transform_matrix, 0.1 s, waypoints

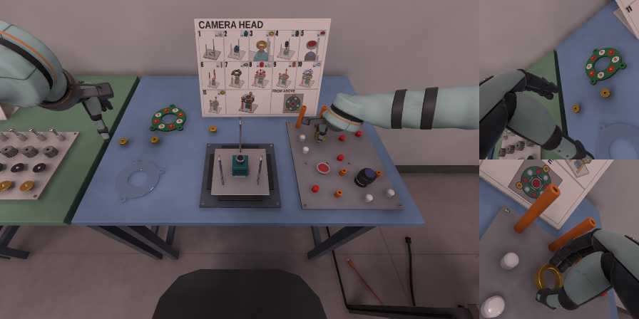R 561 -255 39, 1 0 -100, 94 -34 1, 32, tips 13 15 105, 20 59 105, 5 60 105. L 447 285 206, 0 0 -100, -94 -34 0, 81, tips 13 10 103, 18 -89 104, 3 -90 105. Base. Head 0 48. Camera 131 -1 509, 58 0 -82, 0 -100 0
right matrix: 0.341 0.940 0.007 0.561 0.940 -0.341 0.003 -0.255 0.005 0.006 -1.000 0.039; gripper: 0.032; thumb: 0.013 0.015 0.105; index: 0.020 0.059 0.105; middle: 0.005 0.060 0.105
left matrix: 0.344 -0.939 -0.002 0.447 -0.939 -0.344 -0.001 0.285 0.001 0.002 -1.000 0.206; gripper: 0.081; thumb: 0.013 0.010 0.103; index: 0.018 -0.089 0.104; middle: 0.003 -0.090 0.105
base: 0.000 0.000 0.000
head: -0.001 0.839

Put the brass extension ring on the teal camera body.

right matrix: 0.340 0.940 -0.003 0.523 0.940 -0.340 0.001 -0.170 0.000 -0.003 -1.000 0.065; gripper: 0.018; thumb: 0.014 0.026 0.103; index: 0.020 0.056 0.105; middle: 0.005 0.056 0.104
left matrix: 0.340 -0.940 -0.001 0.447 -0.940 -0.340 -0.002 0.285 0.001 0.001 -1.000 0.206
head: -0.009 0.822
